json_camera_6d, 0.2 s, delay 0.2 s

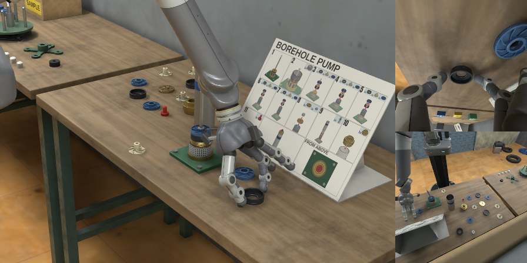R 127 137 1509, 29 94 16, 66 -32 68, 62, tips 0 -45 176, 30 125 157, 0 40 178, -30 124 157. Base. Camera 806, 2 -90 -44
{"arm": {"position": [0.127, 0.137, 1.509], "rotation": [-0.694, 0.091, 0.714, 0.660, -0.316, 0.682], "gripper": 0.062, "thumb": [0.000, -0.045, 0.176], "index": [0.030, 0.125, 0.157], "middle": [0.000, 0.040, 0.178], "ring": [-0.030, 0.124, 0.157]}, "base": [0.000, 0.000, 0.000]}

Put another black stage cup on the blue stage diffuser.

{"arm": {"position": [0.128, 0.137, 1.510], "rotation": [-0.694, 0.091, 0.714, 0.660, -0.317, 0.681], "gripper": 0.035, "thumb": [0.000, -0.036, 0.175], "index": [0.030, 0.122, 0.159], "middle": [0.000, 0.030, 0.177], "ring": [-0.030, 0.122, 0.159]}, "base": [0.000, 0.000, 0.000]}
